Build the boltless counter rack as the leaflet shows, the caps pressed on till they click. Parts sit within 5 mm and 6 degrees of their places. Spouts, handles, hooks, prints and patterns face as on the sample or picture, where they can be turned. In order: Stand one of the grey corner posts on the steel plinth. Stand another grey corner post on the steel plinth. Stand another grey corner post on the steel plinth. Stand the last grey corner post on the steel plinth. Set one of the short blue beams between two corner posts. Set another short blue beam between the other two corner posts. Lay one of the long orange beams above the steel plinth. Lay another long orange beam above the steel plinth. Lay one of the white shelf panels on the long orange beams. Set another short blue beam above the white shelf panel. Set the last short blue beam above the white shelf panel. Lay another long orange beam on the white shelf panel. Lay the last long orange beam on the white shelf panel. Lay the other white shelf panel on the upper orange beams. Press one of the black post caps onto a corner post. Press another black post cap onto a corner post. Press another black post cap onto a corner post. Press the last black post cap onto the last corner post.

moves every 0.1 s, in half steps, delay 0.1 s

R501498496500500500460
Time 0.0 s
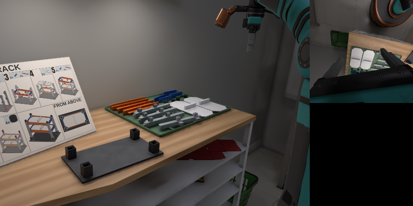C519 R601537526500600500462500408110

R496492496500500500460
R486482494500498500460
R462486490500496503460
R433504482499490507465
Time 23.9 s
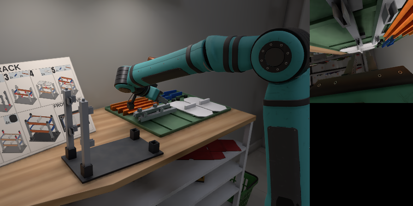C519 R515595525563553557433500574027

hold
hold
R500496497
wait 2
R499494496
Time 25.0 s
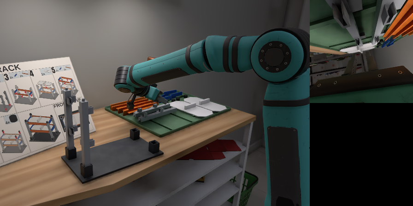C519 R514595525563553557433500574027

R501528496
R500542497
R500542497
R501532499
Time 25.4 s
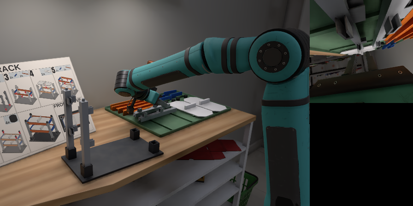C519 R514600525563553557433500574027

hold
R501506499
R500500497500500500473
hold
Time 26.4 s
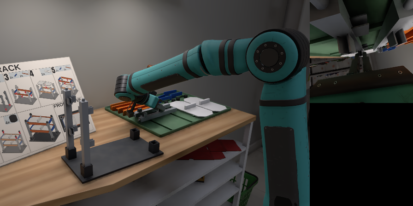C519 R514602525563553557433500574010

R494414466484498499500
R490406434463496495500
R487408405441490492500
R484424386418482492500
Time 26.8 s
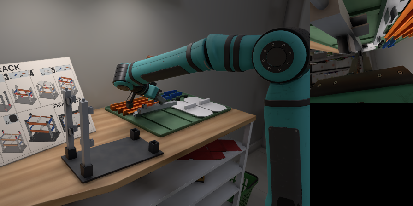C519 R513590519563558551432510573010

R481440377404476495500
R482452376398468501500
R481460374398462506500
R482466373398454512500
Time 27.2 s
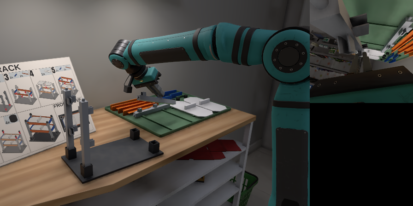C519 R510581500560576525424544548010

R482470373400450519500
R481474374403446525500
R481476377404442532500
R480478376408438539500
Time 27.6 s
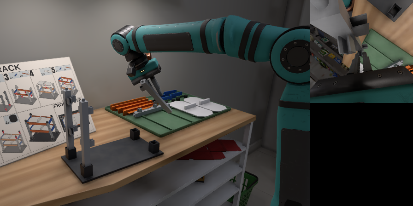C519 R507576480549587495413549498010

R480480376413438543500
R478484371425442544500
R477490373439450541500
R480502390456464530500
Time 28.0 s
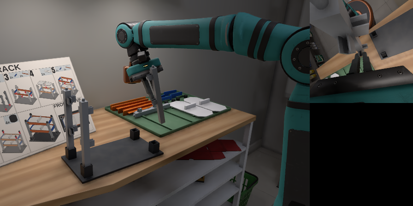C519 R504574460536588469414518451010

R485514415470478516500
R490518448483490506500
R494514475
hold
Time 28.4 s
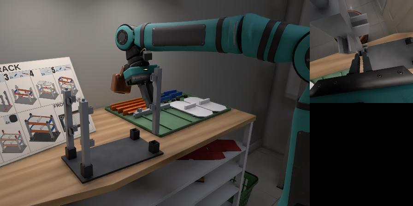C519 R501576447532585459421501439010

R501500496
hold
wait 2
R501498499499500499500
R503500500
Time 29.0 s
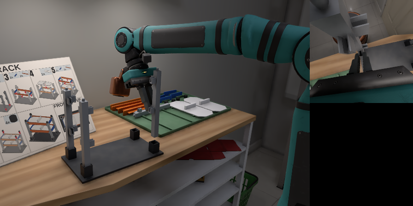C519 R501576447532585458421500439010

hold
hold
hold
hold
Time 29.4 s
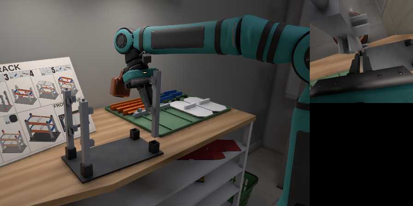C519 R501577447533585458421500439010

R501508501
R501518501
R501524501
R501522501
R500520500
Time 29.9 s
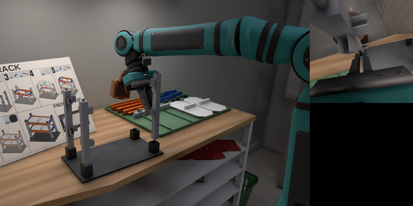C519 R501580447533584458421500439010

R500522500
R501530499
R501538499
R503540500500500500500
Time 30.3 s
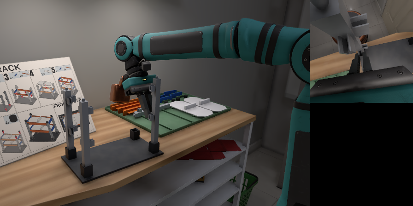C519 R501584447532585458421500439010

R501534499
R501522499
R501512499
hold
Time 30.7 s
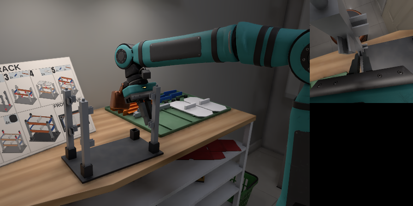C519 R501590447532585457421500439010

hold
hold
R501500499500500500510
hold
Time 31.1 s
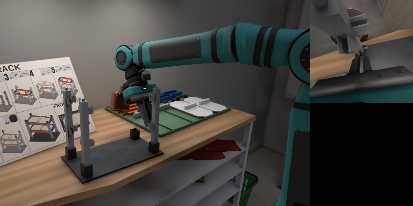C519 R501590448532584457421500439020

hold
hold
R500490503
R493476510
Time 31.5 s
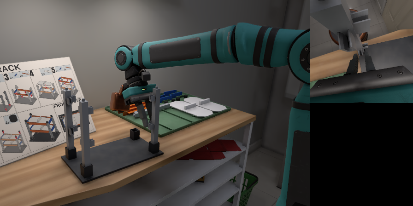C519 R501590448532584457421500439020

R489464531504504499500
R486458562511510494500
R489468596527524487511
R494482623548542477500
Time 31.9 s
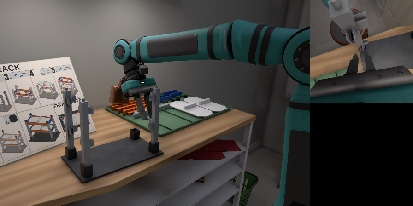C519 R499585456533586460418505443020

R499500637565558471500
R502510640578568470500
R504516639586572473500
R505520637590572477500
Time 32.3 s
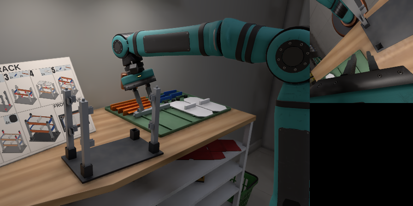C519 R499586478537591482408534482031

R505522637592570484500
R505526640592568490500
R506528641593566497500
R506528644596562502500
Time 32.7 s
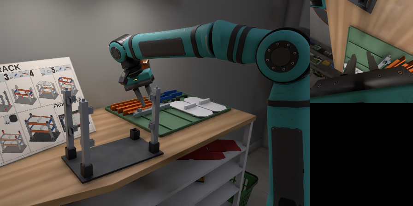C519 R499590500543590513414536536031

R506530644591556508500
R508532643579544511500
R509536624561532510500
R509542596540518508500
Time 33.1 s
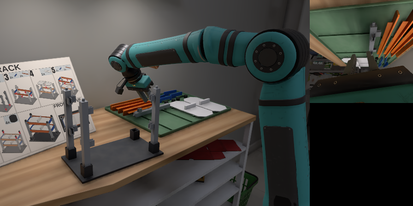C519 R500595523546580539428508569031

R507536561521508504500
R506526531
R503514511
R501504501503500500500
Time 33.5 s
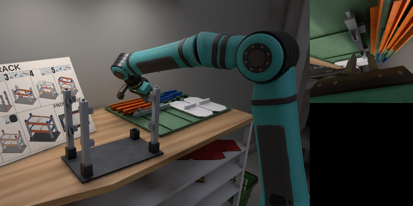C519 R501601531546577544431501572031

hold
hold
hold
hold
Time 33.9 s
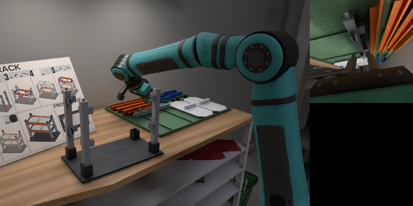C519 R501601532546577544431500572031

hold
hold
R501496496
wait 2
R500512497
R501526499
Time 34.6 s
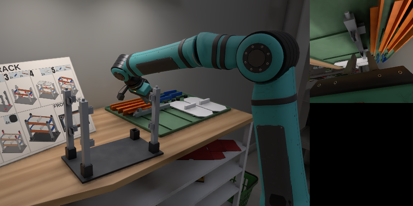C519 R501601531546577544431500572031

R501540499
R501540499
R501532496
R500518497
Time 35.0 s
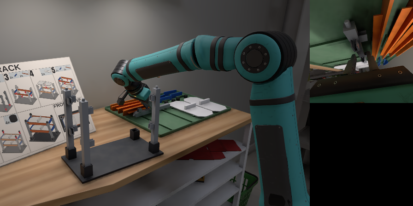C519 R501608531546577544431500572031

hold
R501500499500500500469
hold
hold
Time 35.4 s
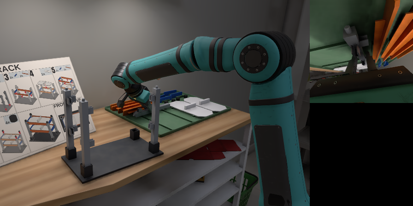C519 R501609531546577544431500572016

hold
R500494497
R500482497
R501464496
R499436487497494497500
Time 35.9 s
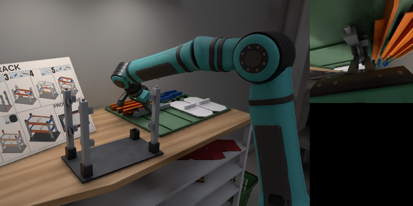C519 R501607531546577544431500572016

R496414476490484490500
R490402456479464476500
R488402438466444461500
R487414428454426449500
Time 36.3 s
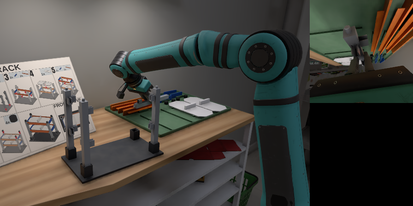C519 R500593526547576544421515560016

R487428425446416444500
R488438427442414440500
R488446427440412438500
R490450425440412438500
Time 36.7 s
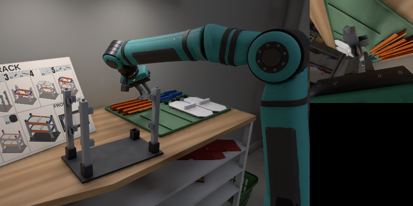C519 R498583514551574544416553509016

R490452422439412440500
R490454422436414440500
R488458421435414438500
R485460421435416438500
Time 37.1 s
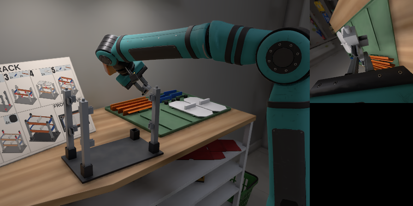C519 R496576502554571545448570451016

R487462419435416438500
R487462419435418438500
R488466418433418437500
R485468415432420435500
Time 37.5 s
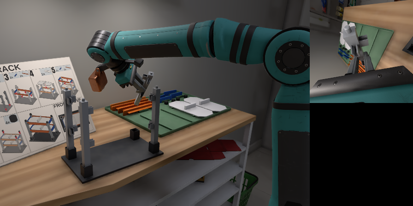C519 R493570490557568546504554416016

R483470410432422438500
R480472401437430444500
R477478398446440452500
R480494410463458466500
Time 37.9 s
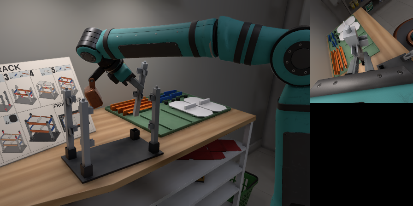C519 R490566474560565547551514415016

R481508431477476480500
R488516458490490490500
hold
hold
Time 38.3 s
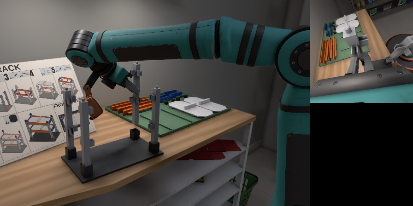C519 R488568466561564547561500421016

hold
R501500499
hold
hold
hold
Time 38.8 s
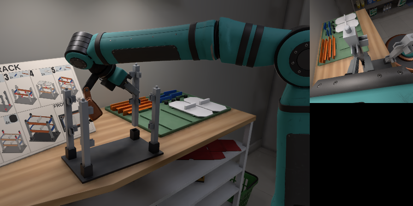C519 R488569465561564547561500421016

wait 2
R503496500
R504498501
hold
R503498500
hold
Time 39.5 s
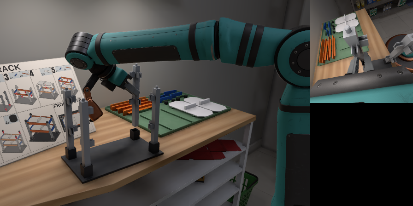C519 R488569466561564547561500421016

hold
R501504499
R501512499
R501518499
R500518500
R500518500
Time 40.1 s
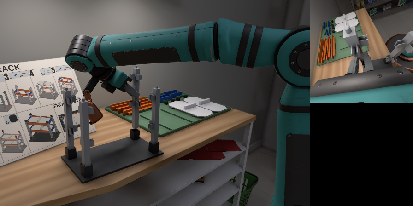C519 R488571465561564547561500421016

R501520499
R501530499
R501538499
R503538500
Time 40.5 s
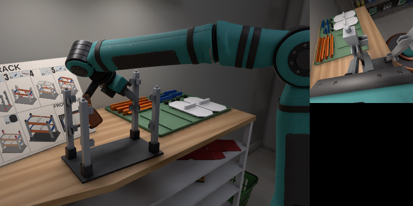C519 R488576465561564547561500421016

R503530500
R503518500
R503510500
hold
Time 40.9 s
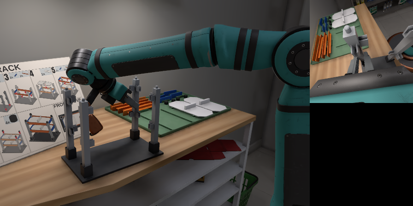C519 R488581465561564547561500421016

hold
hold
R501498499500500500540
R501498499500500500540
R501498499500500500535
